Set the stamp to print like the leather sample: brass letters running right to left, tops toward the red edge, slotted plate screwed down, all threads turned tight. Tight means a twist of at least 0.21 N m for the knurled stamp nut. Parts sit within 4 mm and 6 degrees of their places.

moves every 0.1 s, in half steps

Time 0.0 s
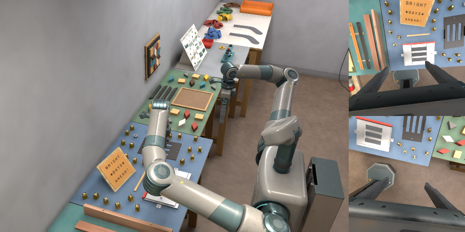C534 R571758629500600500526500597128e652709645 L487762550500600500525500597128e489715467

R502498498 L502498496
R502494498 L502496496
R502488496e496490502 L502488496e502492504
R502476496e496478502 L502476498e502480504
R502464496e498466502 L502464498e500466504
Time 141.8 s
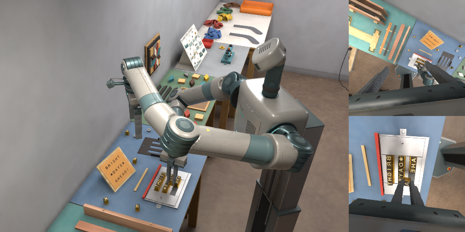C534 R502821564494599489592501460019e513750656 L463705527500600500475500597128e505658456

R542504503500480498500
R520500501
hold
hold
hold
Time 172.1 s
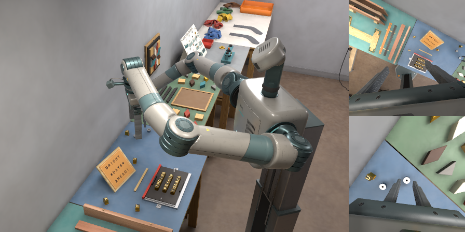C534 R466827696501600500597500525042e535709690 L463705527500600500475500597128e505658455

hold
hold
R504510496
R504522496500498500500e487518491
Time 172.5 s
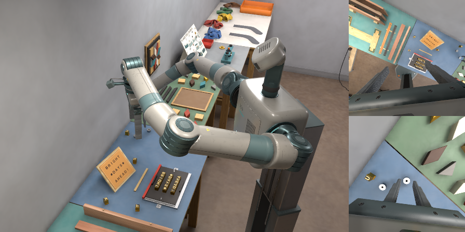C534 R466828696501600500597499525042e535709689 L463705527500600500475500597128e505658455

R504536496
R500540496
R502540498
R502532498
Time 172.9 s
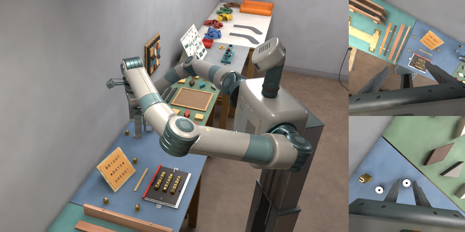C534 R466835695501600500597499526042e533713688 L463705527500600500475500597128e505658455

R504520498
R504508500500500502460
hold
hold
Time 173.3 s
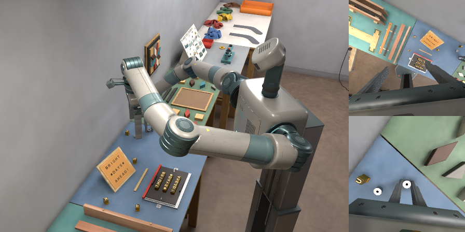C534 R467837695500600500597500526027e533715687 L463705527500600500475500597128e505658455

R502498498
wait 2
R502494498
R502474498
R502452498
R502432494500498500500
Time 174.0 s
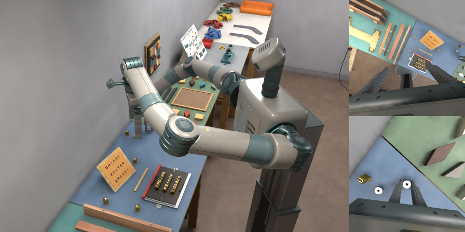C534 R466834696500600500597500525027e533713688 L463705527500600500475500597128e505658455

R507428484500492500500
R517436461500476500500
R526452434500458500500
R539468396500434498500
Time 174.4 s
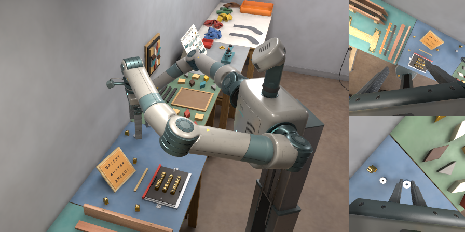C534 R468824690500600500593500537027e537704691 L463705527500600500475500597128e505658455

R550478369500416498500
R558486345498402498500
R563490336498394500500
R565496330498390500500
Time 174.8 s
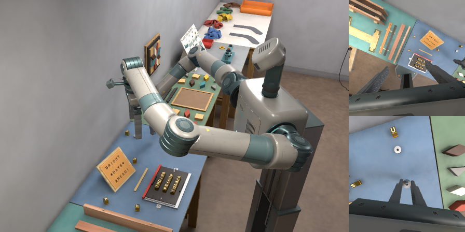C534 R477821667500600501561499579027e539701692 L463705527500600500475500597128e505658455

R565498328498390500500
R565502328498390498500
R565504330498390498500
R565506330498390500500e454574465
